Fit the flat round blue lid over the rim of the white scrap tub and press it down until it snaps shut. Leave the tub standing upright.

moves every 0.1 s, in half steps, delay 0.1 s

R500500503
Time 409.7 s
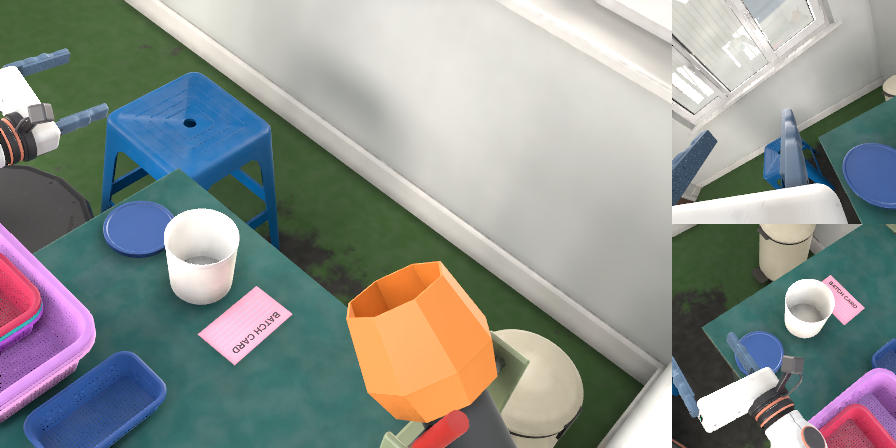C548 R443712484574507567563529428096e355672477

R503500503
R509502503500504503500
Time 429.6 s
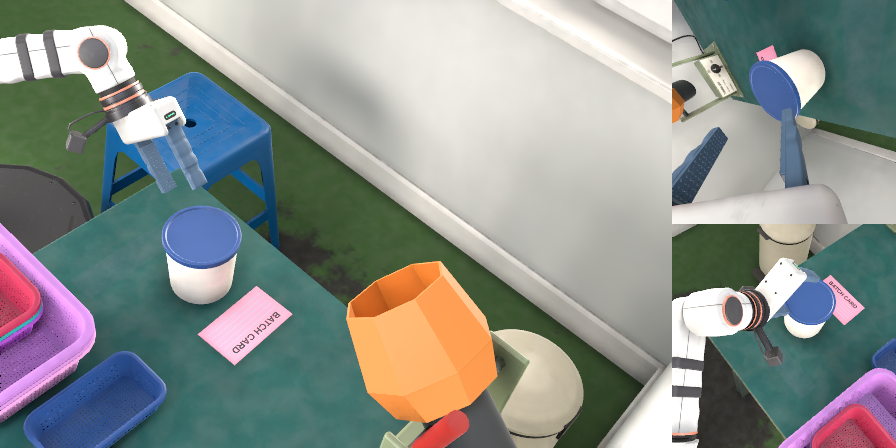C548 R469728462550574454446568550087e378702494

R445500552
R466500533
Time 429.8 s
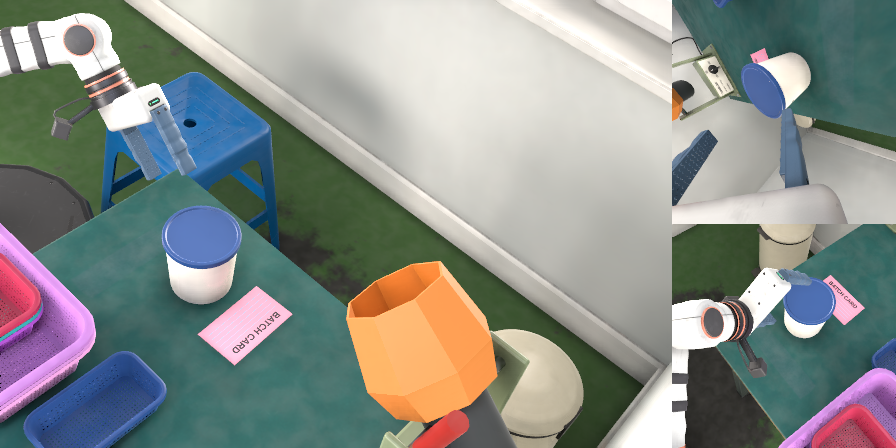C548 R463728468550574454446568550095e372704496

hold
hold
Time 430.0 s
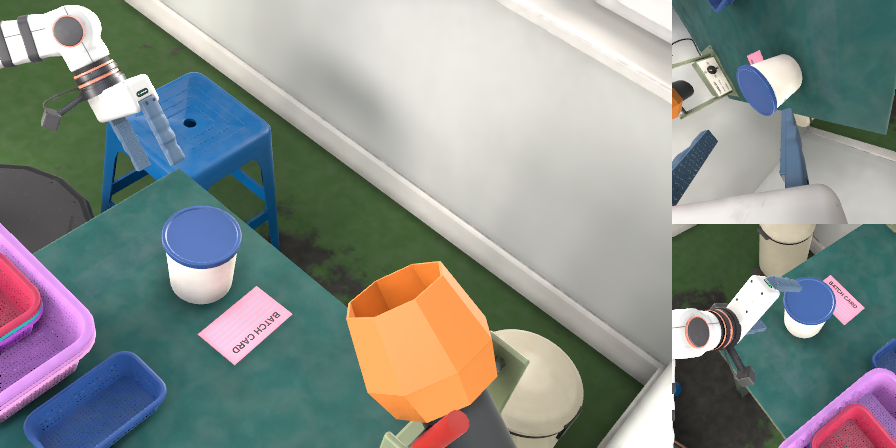C548 R460728471550574454446568550095e368705498

hold
hold
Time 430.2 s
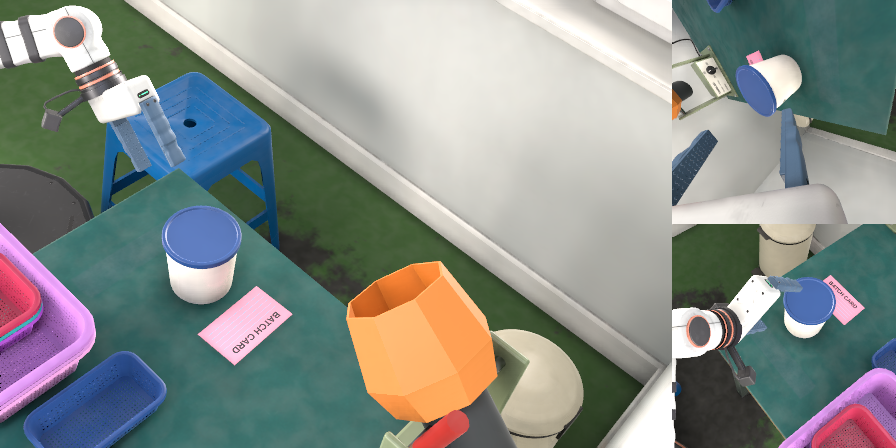C548 R460728470549574455446567551095e368705498

hold
R499498504
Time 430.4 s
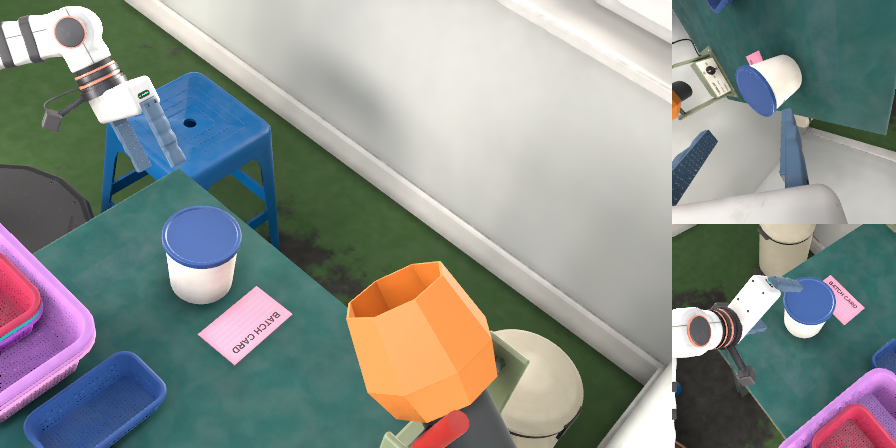C548 R460728470549574455446567551095e368705498

hold
hold
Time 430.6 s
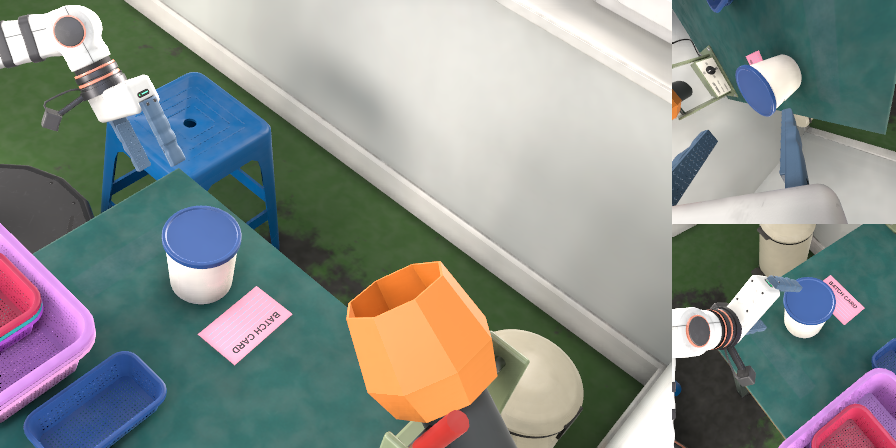C548 R460728471549574455446567551095e368705498

R500500503
hold
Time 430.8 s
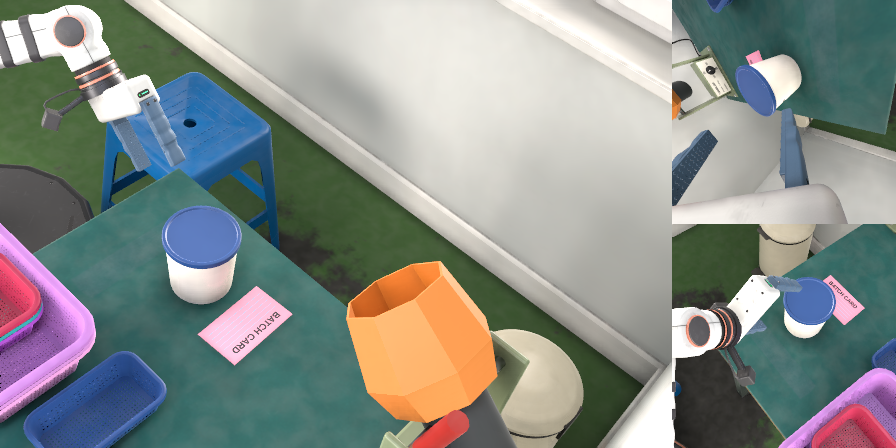C548 R460728471549574455446567551095e368705498

hold
hold
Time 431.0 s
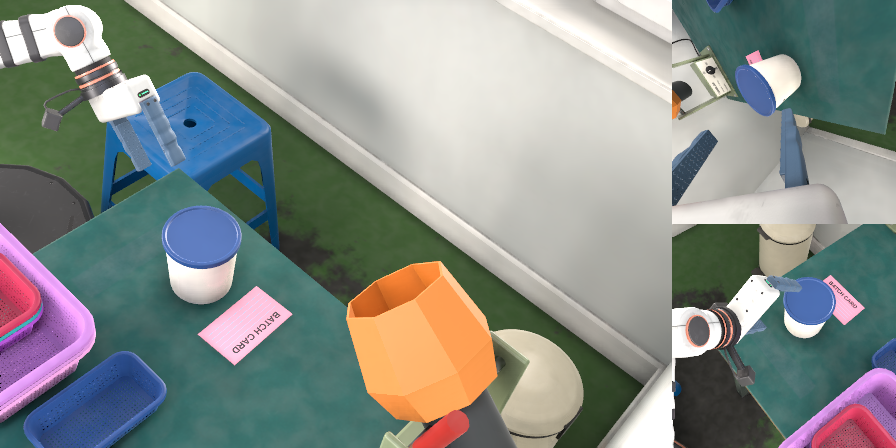C548 R460728471549574455446567551095e368705499

hold
hold
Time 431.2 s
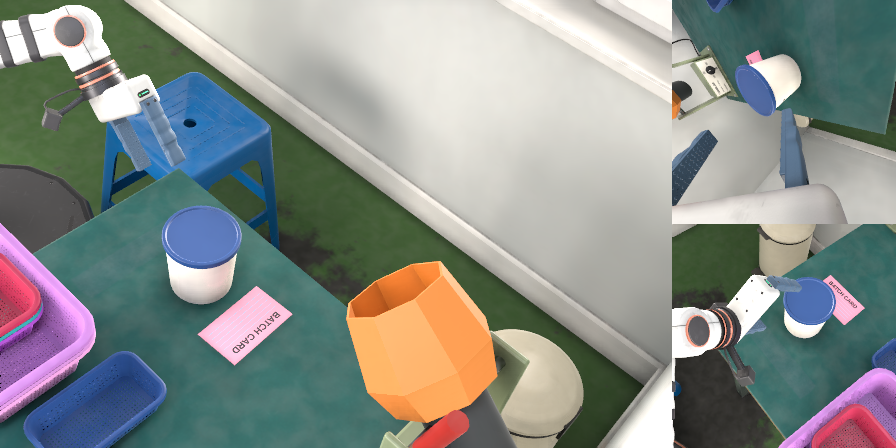C548 R460728471549574455446567551095e368705499

done
